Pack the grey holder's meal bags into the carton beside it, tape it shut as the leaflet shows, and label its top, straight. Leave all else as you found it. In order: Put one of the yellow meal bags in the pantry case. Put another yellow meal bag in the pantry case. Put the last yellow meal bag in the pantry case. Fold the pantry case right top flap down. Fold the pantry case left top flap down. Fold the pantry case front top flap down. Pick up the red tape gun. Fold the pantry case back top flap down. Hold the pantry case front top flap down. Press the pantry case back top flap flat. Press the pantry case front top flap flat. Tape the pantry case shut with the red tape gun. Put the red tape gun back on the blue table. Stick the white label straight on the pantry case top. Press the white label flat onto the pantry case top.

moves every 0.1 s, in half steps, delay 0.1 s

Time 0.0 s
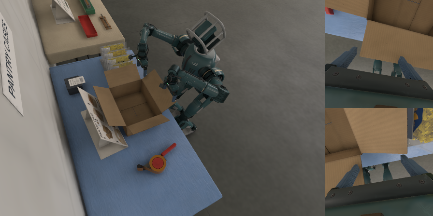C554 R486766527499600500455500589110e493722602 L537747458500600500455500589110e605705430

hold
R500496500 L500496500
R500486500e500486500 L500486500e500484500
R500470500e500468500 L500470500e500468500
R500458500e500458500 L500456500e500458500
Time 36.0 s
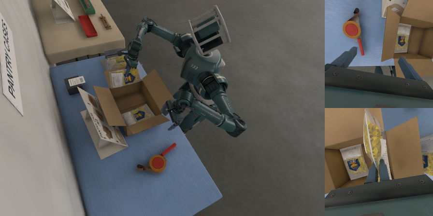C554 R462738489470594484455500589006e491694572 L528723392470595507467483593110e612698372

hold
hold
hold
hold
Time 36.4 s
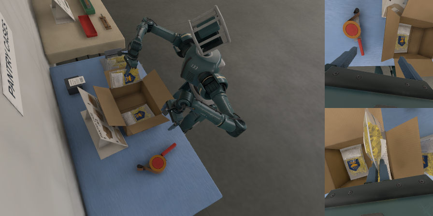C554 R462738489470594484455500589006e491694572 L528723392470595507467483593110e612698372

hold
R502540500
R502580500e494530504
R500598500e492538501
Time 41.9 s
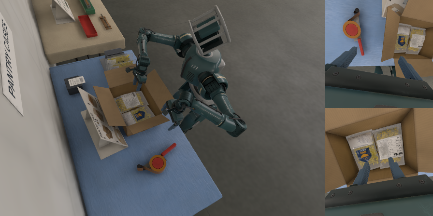C554 R480748469478597489454500589050e488700550 L528723392470595507467483593110e613698372

R464494618498502504500
R466494614498502504500e520504616
R467494612
R466494614500500504500
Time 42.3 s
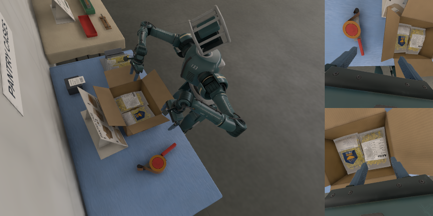C554 R472747494475596487455500589062e489702573 L528723392470595507467483593110e613698372

R466494614498500504500
R466494614498502504500
R466494614500502504500
R466494614500500504500e559510578
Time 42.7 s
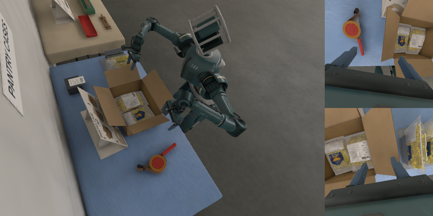C554 R465746518472595486456501590062e498705596 L528723392470595507467483593110e613698372

R467496612498500504500e563508572
R467496612498502504500
R466498614500502504500
R467502612500502504500
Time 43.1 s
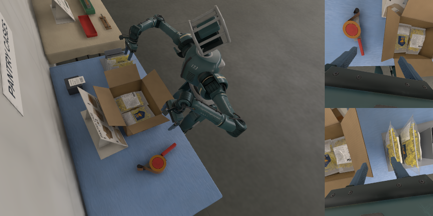C554 R457745543470594484456501590062e511708612 L528723392470595507467483593110e613698372

R469518606500500504500
R469534600500500504500
R472550594500502504500
R474556585500502504500
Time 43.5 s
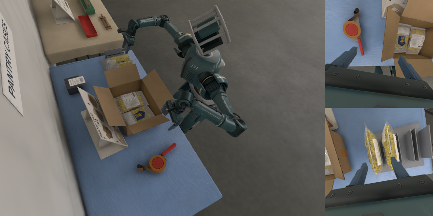C554 R449750565468593483456501590062e523712621 L528723392470595507467483593110e613698372

R484538553
R495512518
hold
hold
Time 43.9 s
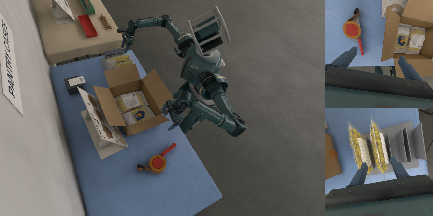C554 R447756574466593483456500590062e528714624 L528723392470595507467483593110e612698372

hold
hold
hold
R500498498
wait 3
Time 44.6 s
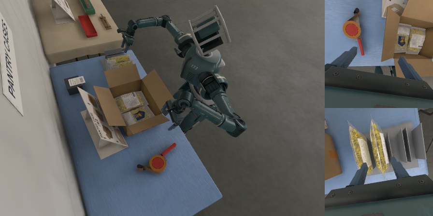C554 R447756574466593484457500590062e528713624 L528723392470595507467483593110e612698372

R490532495
R479562491
R475576490
R475572488
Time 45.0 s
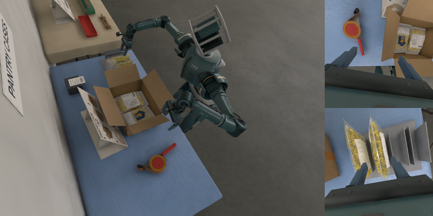C554 R444765573466593483456500590062e526714623 L528723392470595507467483593110e612698372

R477566490
R477562490e473504486
R480554493
R484542493
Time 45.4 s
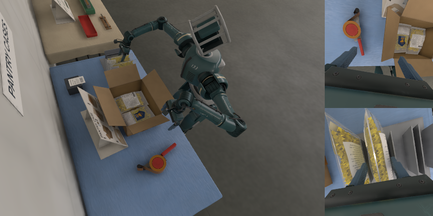C554 R439779570467593483456500590062e521716620 L528723392470595507467483593110e612698372

R492528495
hold
hold
hold
hold
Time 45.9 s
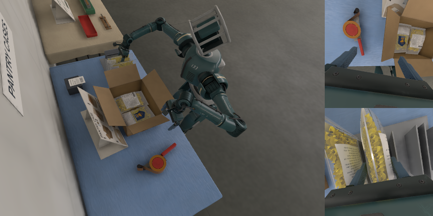C554 R437784570467593483456500590062e518717618 L528723392470595507467483593110e613698372

R500500500500500500460
R500500500500500500460
R500500500500500500460
R500500500500500500461
hold
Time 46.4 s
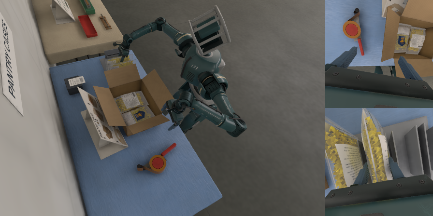C554 R437783570466593483456500590044e518717618 L528723392470595507467483593110e613698372

hold
hold
hold
hold
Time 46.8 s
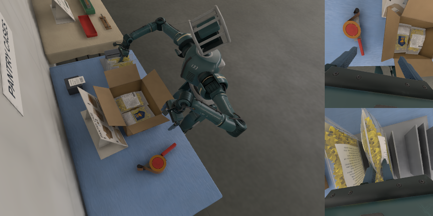C554 R437784570467593483456500590017e518717618 L528723392470595507467483593110e613698372

hold
R498498500500500500496
R500494500
R500486500500500500496
R500478500500500500505
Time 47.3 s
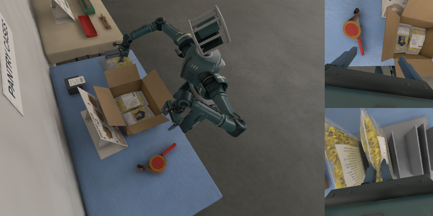C554 R437783570467593483456500590015e518717618 L528723392470595507467483593110e613698372

R500472500
R500454498500500502505
R502426500
R504402500500500500505
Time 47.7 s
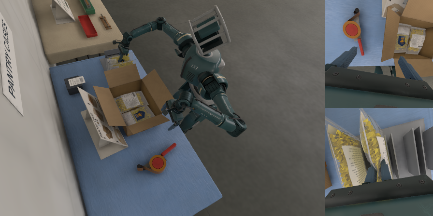C554 R437777570466593483456500590011e519716619 L528723392470595507467483593110e613698372

R504396500
R504396502500500500505
R506392502498500500500
R510388503e498474496
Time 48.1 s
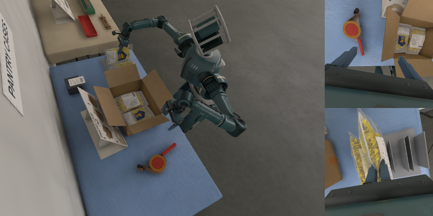C554 R438756570466593483456500590009e520713619 L528723392470595507467483593110e613698372

R510386503500500500505
R512394495500500500500
R515412479
R517432455
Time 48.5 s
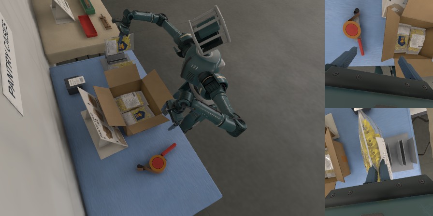C554 R440733570466593483457501590008e518708618 L528723392470595507467483593110e613698372

R521456427500498498500
R524476407500498498505
R527492394
R528500386500498498500e463478459
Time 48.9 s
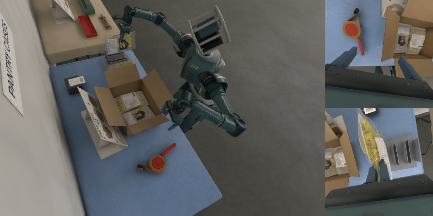C554 R444722556467593483456501590007e512704612 L528723392470595507467483593110e613698372

R528500384
R530498384
R530500386500500498500
R528500386
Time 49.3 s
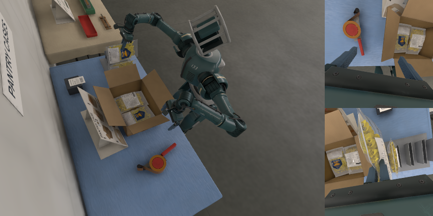C554 R451723532468593483456501590007e504699602 L528723392470595507467483593110e612698372

R528500386500498498500e461472423
R527500388
R529498388
R527508398500500500500
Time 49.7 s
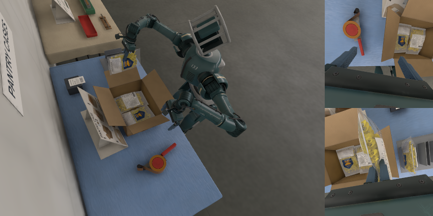C554 R458723507469594484455501589007e495694585 L528723392470595507467483593110e612698372

R519526421
R511548451500498500500
R505568478e491524489
R502560496500500500500e496522504
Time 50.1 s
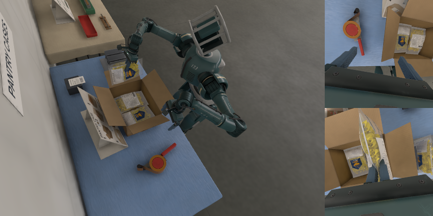C554 R462729489470594484455500589007e490695571 L528723392470595507467483593110e612698372

R502530502e498512502
Re500502502
R500496500
hold
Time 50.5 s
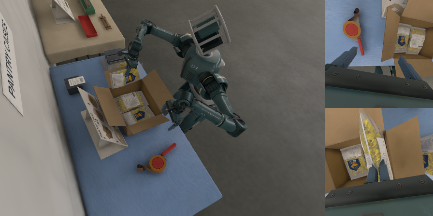C554 R463737489470594484455500589007e490698571 L528723392470595507467483593110e612698372

hold
hold
hold
hold
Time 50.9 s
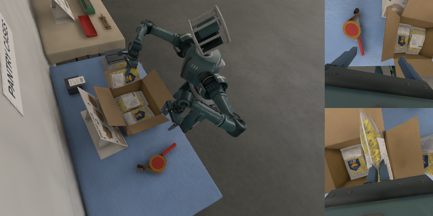C554 R462737489470594484455500589007e490698571 L528723392470595507467483593110e613698372

hold
hold
hold
hold
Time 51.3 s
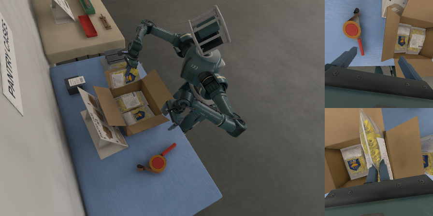C554 R463737489470594484455500589007e490698571 L528723392470595507467483593110e613698372

R500540500
R500582500
R500604500
R500598500e496540504
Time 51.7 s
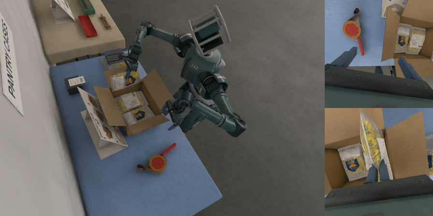C554 R463746489470594484455500589007e489702572 L528723392470595507467483593110e613698372

R500598500e496540500
R502594500502500502500e496540496
R505570492512500505500e492524467
R511542481524500508500e488508437
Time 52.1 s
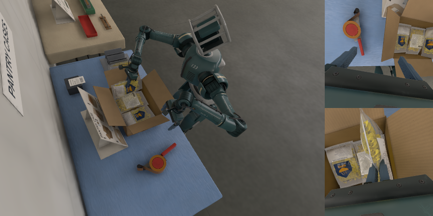C554 R462768489469594485455500589007e488711572 L528723392470595507467483593110e613698372

R516528473530500508500e489494421
R518530469532502506505e492500409
R518532467532502504500e498504408
R520534465528502502500
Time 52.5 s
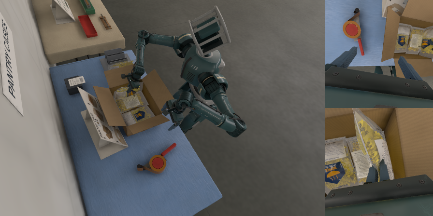C554 R465775483464593503456480587006e486712556 L529723392470595507467483593110e613698372

R518538467526504502500
R516536467524504502500
R516538467524504502500
R514534469522504501500
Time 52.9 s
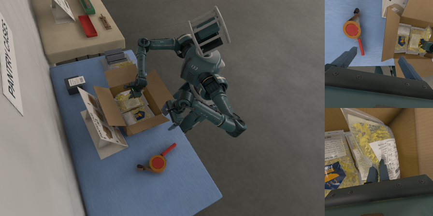C554 R469782475461590522458462583006e489714537 L528723392470595507467483593110e612699372

R509522483512502501500
R504510494
hold
hold
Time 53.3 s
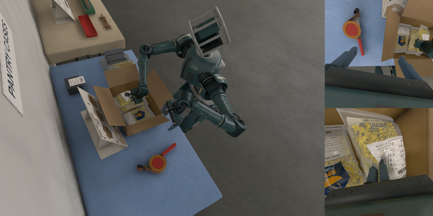C554 R472786471460586531460453579006e492718526 L528723392470595507467483593110e612699372

hold
hold
R500500500500500498540
R500500498500500498540
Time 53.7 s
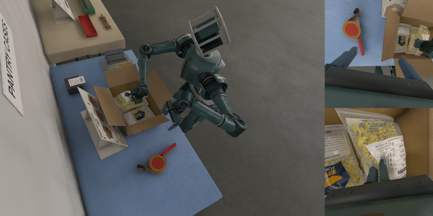C554 R472786471460586531460453579006e492718526 L528723392470595507467483593110e612699372

R500500496500500500536
R502500496
R505492490
R509484481
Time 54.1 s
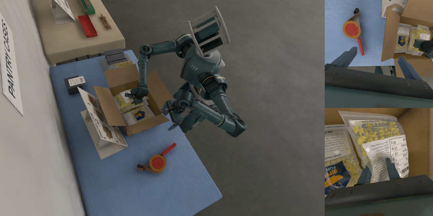C554 R472786470460586531460453579041e492718526 L528723392470595507467483593110e612699372

R512476475
R514470473498500500500
R514450473488500495500
R514432477477500490500
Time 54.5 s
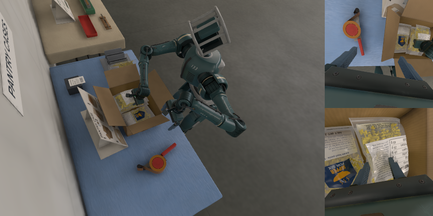C554 R474782466461587531460454579050e494716522 L528723392470595507467483593110e612699372

R513420487471500488500
R512418495469498488500e482462555
R512418507469498488500e484460567
R513422519469500488500e485470575
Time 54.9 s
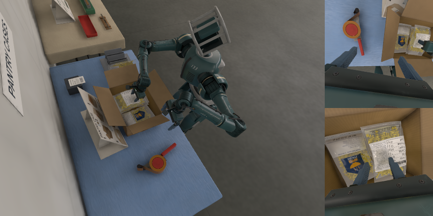C554 R477765462468594513456473586050e491709530 L528723392470595507467483593110e612699372

R514426527471500488500e487486581
R512430529471500488500e491488580
R509458521483500491500e497492550
Re499500516
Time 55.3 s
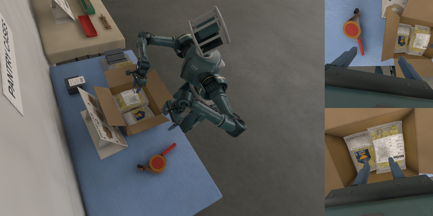C554 R480749468477597491455498589050e488704547 L528722392470595507467483593110e612699372

R500500500500500500500
hold
hold
hold
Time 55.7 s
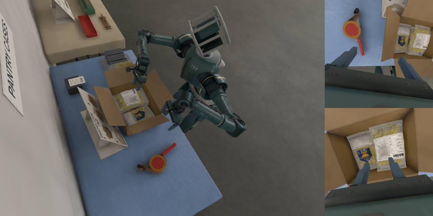C554 R481747469478597488455500589050e487704550 L528723392470595507467483593110e612699372

hold
R487498549500500502512
R473494602498500504500
R466492626496502504500
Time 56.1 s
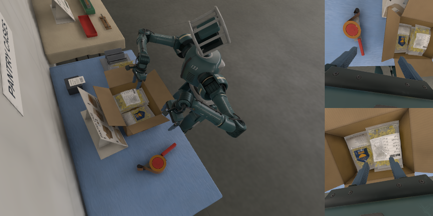C554 R479747475477597488455500589058e487704553 L528723392470595507467482593110e612699372

R468492624498502504500
R470494620500500506500e534504620
R468492622500500506500
R468492624498502504500
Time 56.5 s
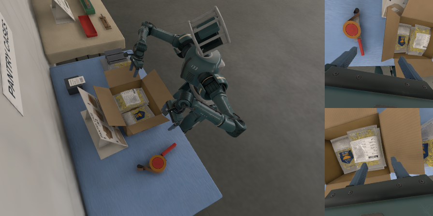C554 R471746502473595486455500589062e491707580 L528723392470595507467482593110e612699372

R468492624498502504500
R468496622500502506500
R468500620500502506500
R470516614498500504500
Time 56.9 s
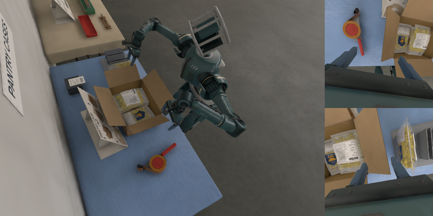C554 R463744528470594485456501590062e503710604 L528723392470595507467483593110e612699372

R471532608498500504500
R473550602500502504500
R476560591500502504500
R484542555
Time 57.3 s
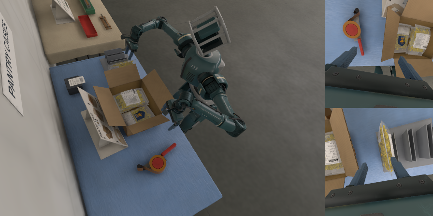C554 R457752551467593483456501590062e518714618 L528723392470595507467483593110e612699372

R495514520
hold
hold
R490530495
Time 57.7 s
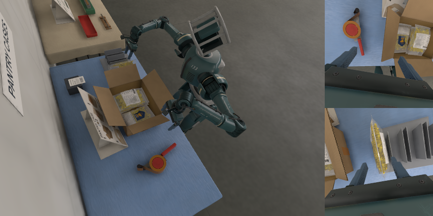C554 R456756556467593483456501590062e523715621 L528723392470595507467483593110e612699372

R479562491
R475576488e479506491
R475572488500502502500
R477566490
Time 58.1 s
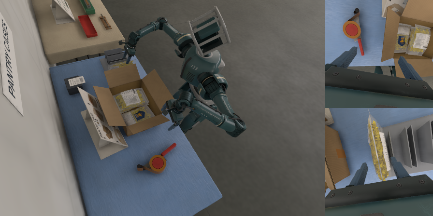C554 R451769554467593483457501590062e521716620 L528723392470595507467483593110e612699372

R478562493
R480554493
R484544493
R490526495
